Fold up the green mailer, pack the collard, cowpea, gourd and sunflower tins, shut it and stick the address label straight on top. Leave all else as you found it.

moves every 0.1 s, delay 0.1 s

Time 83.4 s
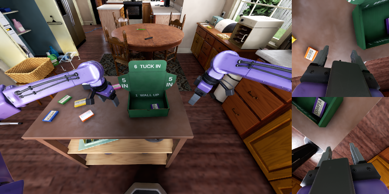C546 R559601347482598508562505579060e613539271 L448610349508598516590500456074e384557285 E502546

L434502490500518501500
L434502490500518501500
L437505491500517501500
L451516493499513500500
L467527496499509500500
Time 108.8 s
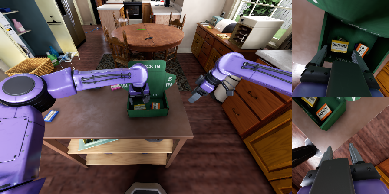C546 R558601350467593513550506586039e617546270 L489613356497598518599500516075e419549304 E502546

R495499513510488515500 L492486500502520498500
R496498512510488515500 L492493500503521498500
R497498512510488515500 L492496500503521498500
R497498513509488515500 L492498500503520498500e480513496
R496498515509488515500 L492499500503520497500
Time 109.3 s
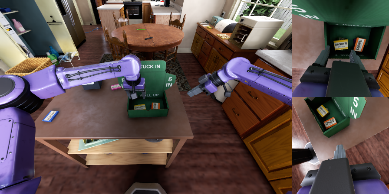C546 R556601357441579517529502596000e621556270 L486605356507597522599496484066e409551301 E502546

R495498517509488515500 L492501499503521497500
R495498520509488515500 L492501499503521498500
R494498525509488515500 L492501499503521498500
R492498538507491511500 L492501499503520498500e484515495
R490498551504495507500 L492502499502520497500
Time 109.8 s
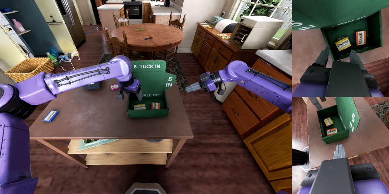C546 R555600364423562514513494599000e618561276 L483605356517596522589495455066e402555299 E502546

R488498557 L492502500502520498500
R488499556501500501500 L492502500502519498500
R491499540 L493501498503519498500
L493501497503520497500
R499499506 L493500497503521497500e488514494
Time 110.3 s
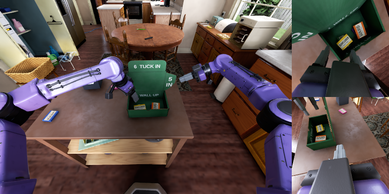C546 R550599388418556512508491599000e594566297 L479606355528594519569494428066e395562296 E502546

L492500498503521498500e490514495
L492501498503520498500
L492502499503520498500
L492502498503521497500
L492501498503521497500
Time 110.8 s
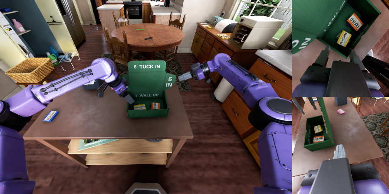C546 R550600389418557512509491599000e594567298 L476607354536592513544496410066e392567294 E502546

L491503497503521498500
L492505498503520498500
L492515498503518498500e496515498
L493526498502515498500e497520498
L496529498501510499500
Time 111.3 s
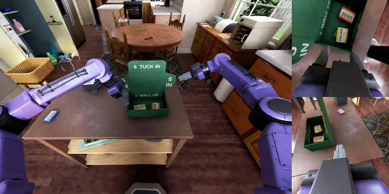C546 R550600389418557513509491599000e594566298 L472609353542590505513499401066e389571293 E502546

L499524499
L502517500500502500500
L504516500
L503516500
L503517500500500501500
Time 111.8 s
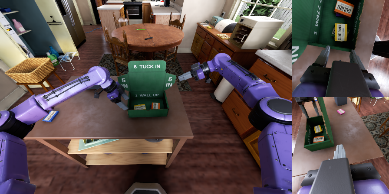C546 R550599389418557513509491599000e594566298 L471617354544590502504500400066e389576293 E502546

hold
hold
hold
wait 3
R501503504
R501503505
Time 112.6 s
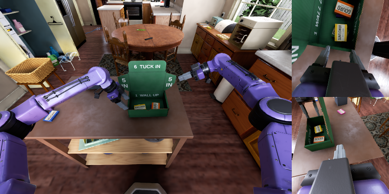C546 R550599389419557513509490599000e594567299 L471617354546589502504500400066e389576293 E502546

hold
hold
hold
R483506500498498500500
R468508497497496500500
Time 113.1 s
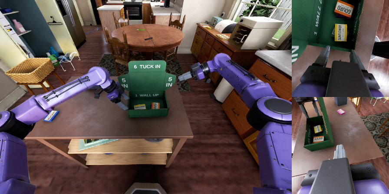C546 R549599389418557512508491599000e593567300 L471617354546589502504500400066e389576293 E502546

R469508491495494500500
R485505486494493499516
R495502483494492500500
R496502482495493500534
R489501485496495500500
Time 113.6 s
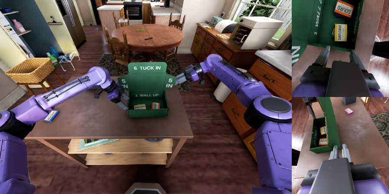C546 R541601383418557500499498600031e591567300 L471617354546589502504500400066e389576293 E502546

R484501487498497500525 L503517500
R477501491e507499496
R474501495
R471501498
R470502501499501500491
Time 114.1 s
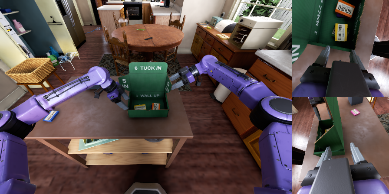C546 R532601378418558496495500600062e594566299 L471618354546589501503499400066e389576293 E502546

R472502503
R475502504500501500489
R476502504502500500500
R477502504503500501500
R483502503503500501500
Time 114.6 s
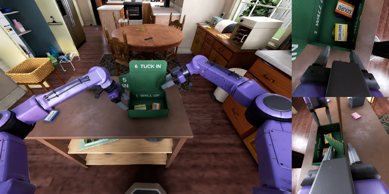C546 R520601378418558497495499600046e590565300 L471618354546589501504499400066e389576293 E502546

R492502503503500500463
R497502504508501500500
R497502504514501501500
R496502504513500501500
hold
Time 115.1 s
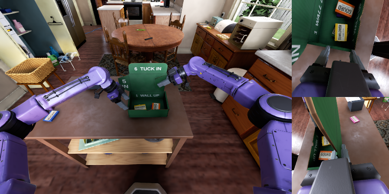C546 R516601378418557505495484599010e593564299 L471618354545589501504499400066e389576294 E502546

R497502505502501500497
hold
hold
R501502506496502500532
R504502507491502500500
R508502508487502499500
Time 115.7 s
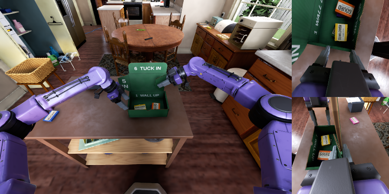C546 R517601379418557502494488599042e591564300 L472618354546589501505499400066e389576293 E502546

R512502506487502499518
R523501502491501499500
R535501498
R546496499
R548491502
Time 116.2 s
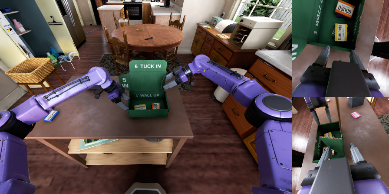C546 R529600378418558496495500600060e593564299 L472618354546589501505499400066e389576293 E502546

R536491504
R520496503
R507500503
hold
hold
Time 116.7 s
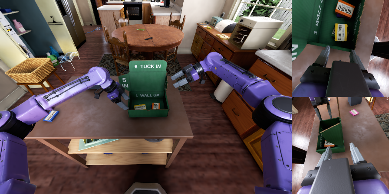C546 R538597379418558496495500600060e595564298 L472618354546589501505499400066e389576293 E502546

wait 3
R500503502
hold
hold
R500502503
hold
hold
R500510490500501492506 L497496500
R500517478500501485500e524486483 L491478500501501501460
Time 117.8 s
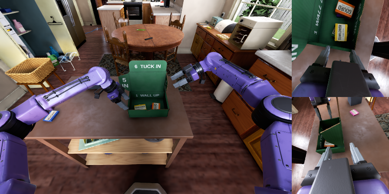C546 R538598379418558496495500600060e594564298 L472618354546589501505499400066e389576293 E502546

R501522467500501479500 L482467502502501495460
R501519463501500478500 L474466502502500487460
R501519463501500477500 L469476503501500482473e478508476
R498521466501500477500 L468484505500500480500e480512477
R489527471500500480500 L469488507500501479500e483514478
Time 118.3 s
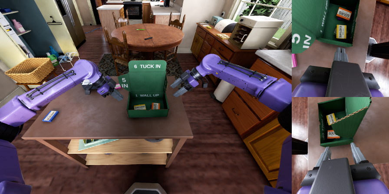C546 R538607363441581498497500600066e605553288 L462606354558581502504500400000e381576285 E502546

R479530477500500485500 L470488508500500479500
R481527486 L472487516500500480500
R488521494500500496500 L476488527500500482500
R495518499 L487492542500501488500
R497518500 L499496552
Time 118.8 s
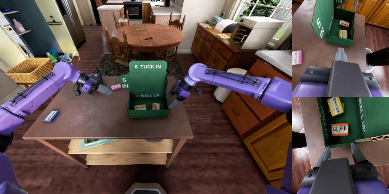C546 R532618356456590499497500600066e603551289 L450601360579561502503499400000e379579281 E502546

R498519500 L506499557500500499500
R498519500 L507501555
L505502541
L503503524
hold
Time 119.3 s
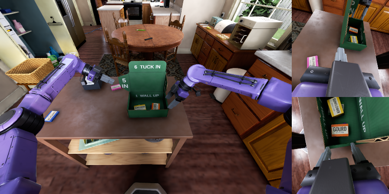C546 R531618356455589499497499600066e602552290 L450599383582557501502499400000e399577301 E502546

L500502505
hold
hold
hold
hold
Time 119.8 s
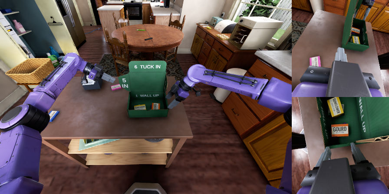C546 R531618357455589499497500600066e602552290 L450599384582557502503499400000e399577301 E502546

hold
L500503504
L499504505
L499505506
hold
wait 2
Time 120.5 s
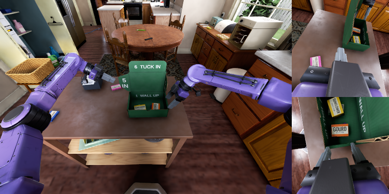C546 R531618357455589499497500600066e602552290 L450600385582557502503499400000e400577302 E502546

L518505502e502506502
L534508501
L533508495500501500500
L517505490500501500516
L505503486
